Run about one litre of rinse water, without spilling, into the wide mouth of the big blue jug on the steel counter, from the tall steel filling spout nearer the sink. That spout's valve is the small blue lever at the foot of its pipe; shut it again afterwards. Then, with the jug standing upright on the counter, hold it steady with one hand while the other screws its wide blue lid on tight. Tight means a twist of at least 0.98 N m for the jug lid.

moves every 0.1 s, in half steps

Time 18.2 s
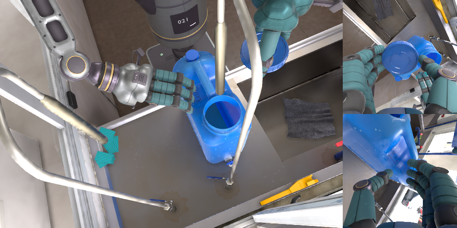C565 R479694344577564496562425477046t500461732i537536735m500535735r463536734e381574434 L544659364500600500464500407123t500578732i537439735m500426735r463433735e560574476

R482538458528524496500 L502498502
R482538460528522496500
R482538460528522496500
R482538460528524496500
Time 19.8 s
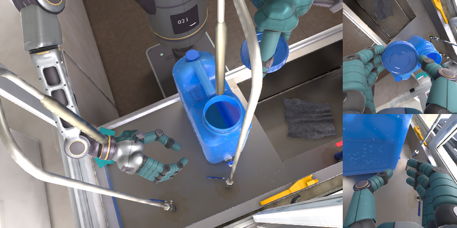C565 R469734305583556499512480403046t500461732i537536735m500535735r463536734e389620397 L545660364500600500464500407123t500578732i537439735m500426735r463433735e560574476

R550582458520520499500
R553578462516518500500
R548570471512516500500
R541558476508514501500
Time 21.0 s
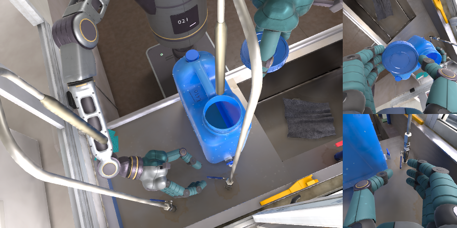C565 R484759293583556497496500400046t500461732i537536735m500535735r463536734e401646388 L545659364500600500464500407123t500578732i537439735m500427735r463433735e560574476

hold
R500496502
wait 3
R514502502t500505500i500494500m500494500r500495500
R527508502500498500500t500511500i500489500m500489500r500489500
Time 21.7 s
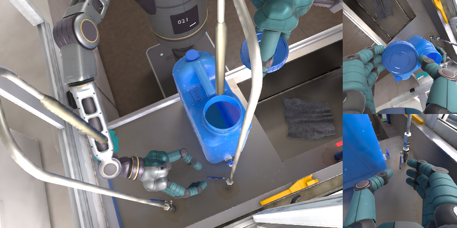C565 R484759292583556497496500400044t500462732i537535735m500534735r463535734e402647388 L544660364500600500464500407123t500578732i537439735m500426735r463433735e560574476

R539516502t500503499i500498499m500498499r500499499
R538518500t500509497i500495498m500495498r500496498
R538520500t500503500i500496500m500497500r500496500
R533516501i500497501m500497501r500498501
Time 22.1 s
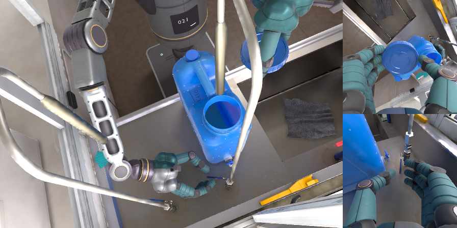C565 R492764292583556498498501400028t500471730i537527734m500527734r463528733e407653386 L545660364500600500464500407123t500578732i537439735m500427735r463433735e560574476

R521508503t500501502i500498501m500498501r500498501
Rt500502500i500498500m500498500
Rt500510497i500494498m500494498r500495499
Rt500501500i500499500m500499500r500501500
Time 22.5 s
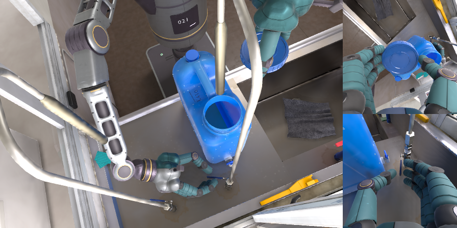C565 R495766292583556498497500400018t500476730i537523734m500523734r463525734e408654386 L544660364500600500464500407123t500578732i537439735m500426735r463433735e560574476

Rr500499501
Rr500500501
Rt500503501i500496500m500496500r500496500
R501496504r500494500
Rt500505500i500495500m500495500
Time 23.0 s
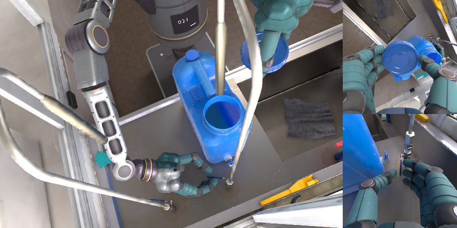C565 R495766292583556498497500400015t500477732i537520734m500520734r463521735e408654386 L545660364500600500464500407123t500578732i537439735m500426735r463433735e560574476

Rt500505500i500495500m500496500r500495500
Rt500505500i500495500m500496500r500494500
Rt500505500i500495500m500495500
Rt500505500i500495500m500501500r500495500
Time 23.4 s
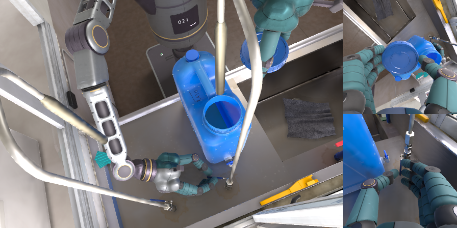C565 R495766292583556498497500400006t500482732i537515734m500517735r463515735e408653386 L544660364500600500464500407123t500578732i537439735m500426735r463433735e560574476

Rt500505500i500495500m500501500r500494500
Rt500505500i500495500r500494500
Rt500503498i500499499m500497499r500499499
Rt500509495i500497497m500492497r500497497
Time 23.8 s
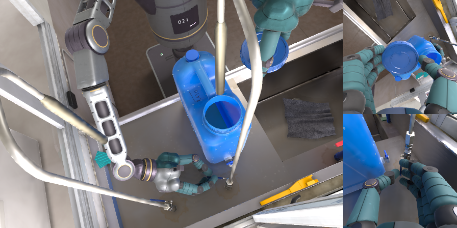C565 R495766292583556498497500400005t500485732i537510734m500518735r463510735e408653386 L544660364500600500464500407123t500578732i537439735m500427735r463433735e560574476

Rt500516492i500494496m500488496r500494496
R502490502t500517492i500493497m500488496r500493497
R500482502
R504470499m500487495e512494500
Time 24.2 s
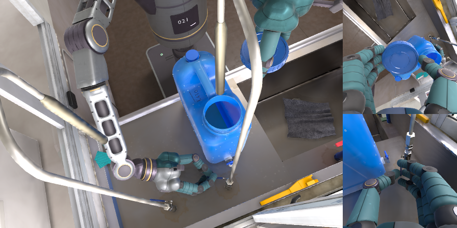C565 R495765293583556498497500400002t500488731i537503730m500517735r463504731e408653386 L544660364500600500464500407123t500578732i537439735m500427735r463433735e560574476

R506460499e514488500
R512454498i500499500e514484502
R516452498m500486495r500499500
R518454497t500516493
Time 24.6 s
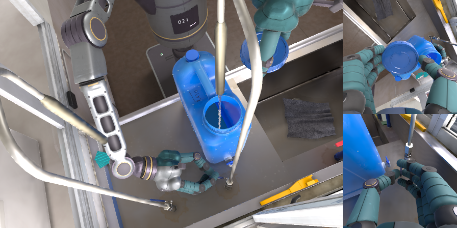C565 R497757292582557497497500400001t500488730i537502730m500518735r463503731e409646387 L544659364500600500464500407123t500578732i537439735m500426735r463433735e560574476

R520460497
R520466497
R518472497
R512480498m500485495
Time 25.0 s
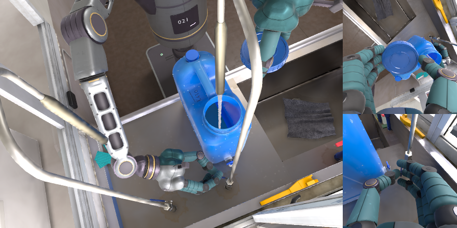C565 R500752292582557498497500400001t500488730i537502730m500518735r463503731e411642387 L544660364500600500464500407123t500578732i537439735m500427735r463433735e560574476

Rt500515493
hold
hold
hold
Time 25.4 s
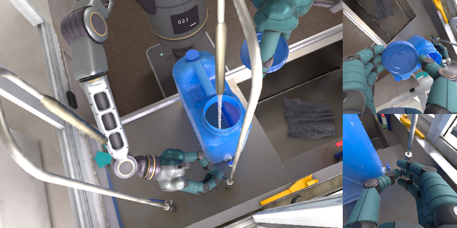C565 R501752292582557498497500400001t500488731i537502730m500518735r463503731e411642387 L544660364500600500464500407123t500578732i537439735m500426735r463433735e560574476

hold
hold
hold
hold
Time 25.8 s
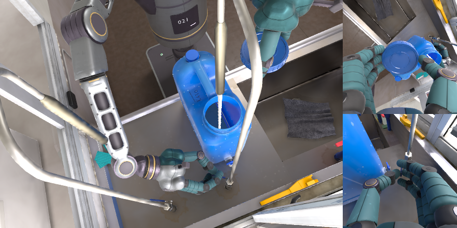C565 R501752292582557498497500400001t500488731i537502730m500518735r463503731e411642387 L545660364500600500464500407123t500578732i537439735m500427735r463433735e560574476

hold
hold
hold
hold
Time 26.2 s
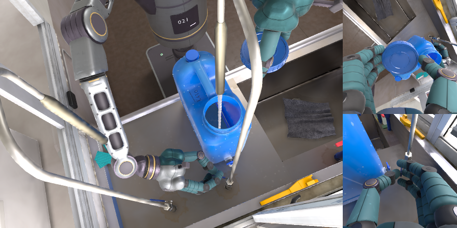C565 R501752292582557498497500400001t500488731i537502730m500518735r463503731e411642387 L545660364500600500464500407123t500578732i537439735m500426735r463433735e560574476

hold
hold
Rm500484494
hold
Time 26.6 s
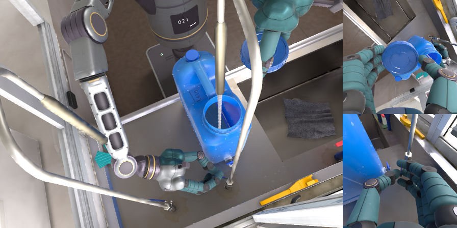C565 R501752292582557498497500400001t500488731i537502730m500518735r463503731e411642387 L545660364500600500464500407123t500578732i537439735m500426735r463433735e560574476

hold
hold
hold
hold
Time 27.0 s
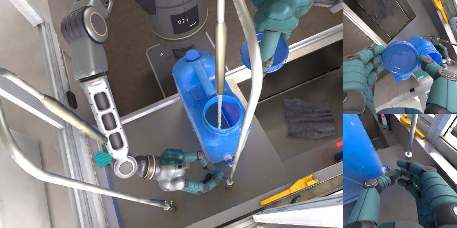C565 R501752292582557498497500400001t500488731i537502730m500518735r463503731e411642387 L544660364500600500464500407123t500578732i537439735m500427735r463433735e560574476

hold
hold
hold
hold
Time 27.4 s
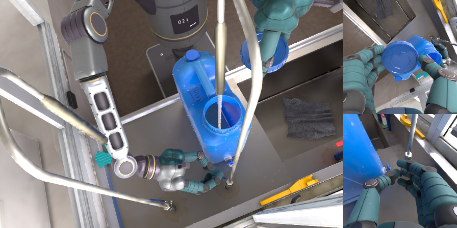C565 R501752292582557498497500400001t500488731i537502730m500518735r463503731e411642387 L545660364500600500464500407123t500578732i537439735m500427735r463433735e560574476

Rt500514494m500483493
hold
hold
hold
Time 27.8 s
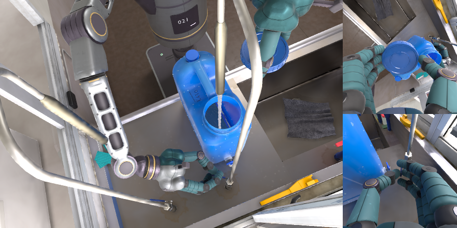C565 R501752292582557498497500400001t500488731i537502730m500518735r463503731e411642387 L544660364500600500464500407123t500578732i537439735m500426735r463433735e560574476

hold
hold
hold
hold
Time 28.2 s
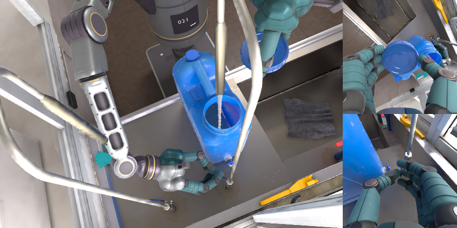C565 R501752292582557498497500400001t500488731i537502730m500518735r463503731e411642387 L544660364500600500464500407123t500578732i537439735m500426735r463433735e560574476

hold
hold
hold
hold
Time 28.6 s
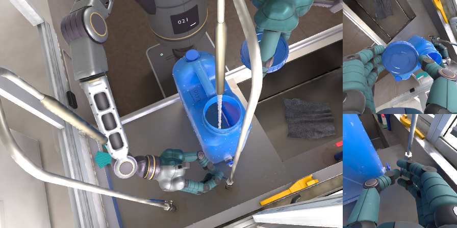C565 R501752292582557498497500400001t500488731i537502730m500518735r463503731e411642387 L544660364500600500464500407123t500578732i537439735m500426735r463433735e560574476

hold
hold
hold
hold
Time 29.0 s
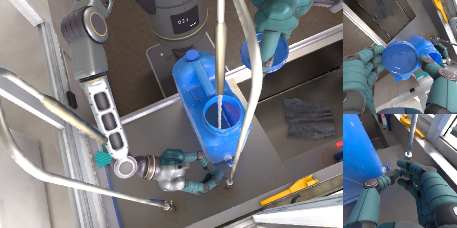C565 R501752292582557498497500400001t500488731i537502730m500518735r463503731e411642387 L544660364500600500464500407123t500578732i537439735m500426735r463433735e560574476

hold
hold
hold
hold
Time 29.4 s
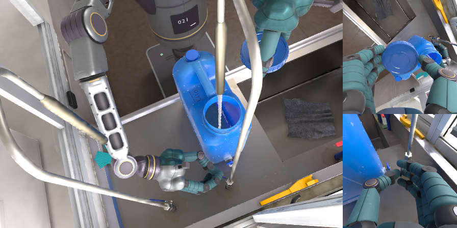C565 R501752292582557498497500400001t500488731i537502730m500518735r463503731e411642387 L544660364500600500464500407123t500578732i537439735m500426735r463433735e560574476

hold
hold
hold
hold
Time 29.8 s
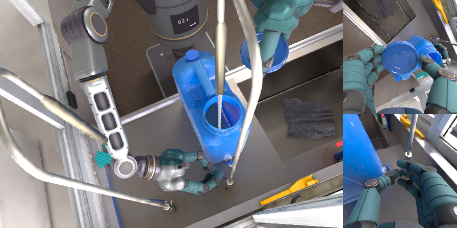C565 R501752292582557498497500400001t500488731i537502730m500518735r463503731e411642387 L544660364500600500464500407123t500578732i537439735m500426735r463433735e560574476

hold
hold
hold
hold
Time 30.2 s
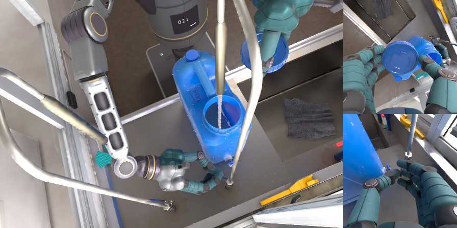C565 R501752292582557498497500400001t500488731i537502730m500518735r463503731e411642387 L544660364500600500464500407123t500578732i537439735m500427735r463433735e560574476

hold
hold
hold
hold
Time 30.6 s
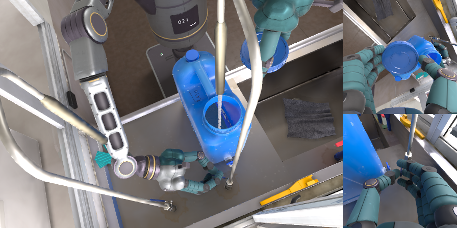C565 R501752292582557498497500400001t500488731i537502730m500518735r463503731e411642387 L545660364500600500464500407123t500578732i537439735m500426735r463433735e560574476

Rt500513494m500482492
hold
hold
hold
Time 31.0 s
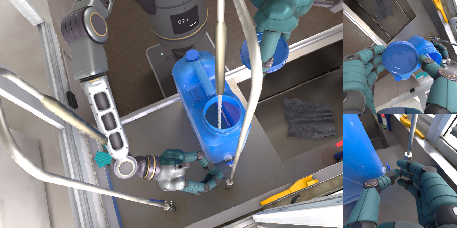C565 R501752292582557498497500400001t500488731i537502730m500517735r463503731e411642387 L545660364500600500464500407123t500578732i537439735m500427735r463433735e560574476

hold
R502492500
hold
hold
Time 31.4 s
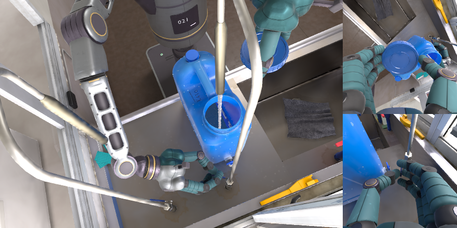C565 R501752292582557498497500400001t500488731i537502730m500517735r463503731e411642387 L544660364500600500464500407123t500578732i537439735m500426735r463433735e560574476

hold
hold
hold
hold
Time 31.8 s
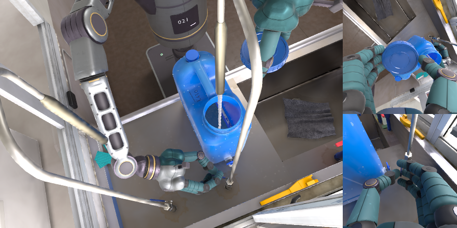C565 R501752292582557498497500400001t500488731i537502730m500517735r463503731e411642387 L544660364500600500464500407123t500578732i537439735m500427735r463433735e560574476

hold
hold
hold
hold
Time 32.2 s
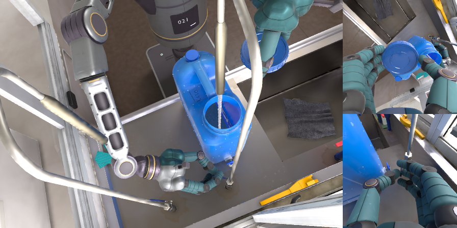C565 R501752292582557498497500400001t500488731i537502730m500517735r463503731e411642387 L544660364500600500464500407123t500578732i537439735m500427735r463433735e560574476

hold
hold
hold
hold
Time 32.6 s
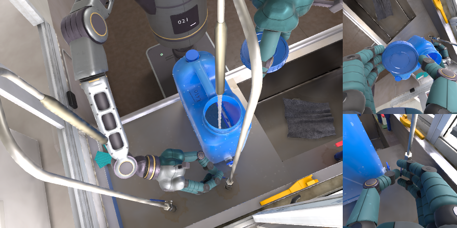C565 R501752292582557498497500400001t500488731i537502730m500517735r463503731e411642387 L544660364500600500464500407123t500578732i537439735m500427735r463433735e560574476

hold
hold
hold
hold
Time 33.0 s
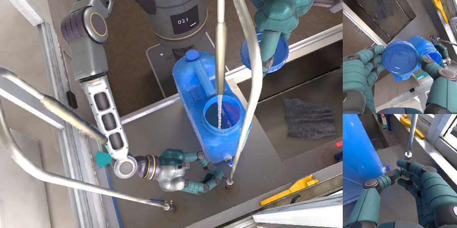C565 R501752292582556498497500400001t500488731i537502730m500517735r463503731e411642387 L544660364500600500464500407123t500578732i537439735m500426735r463433735e560574476

hold
Rt500513495i500499500m500481492r500499500
hold
hold
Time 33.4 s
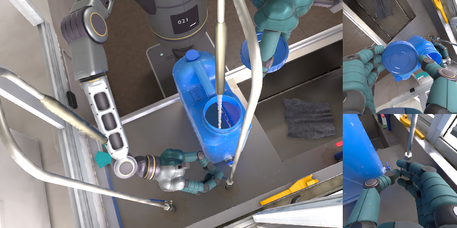C565 R501752292582556498497500400001t500487731i537502730m500517735r463502731e411642387 L544660364500600500464500407123t500578732i537439735m500427735r463433735e560574476

hold
hold
hold
hold
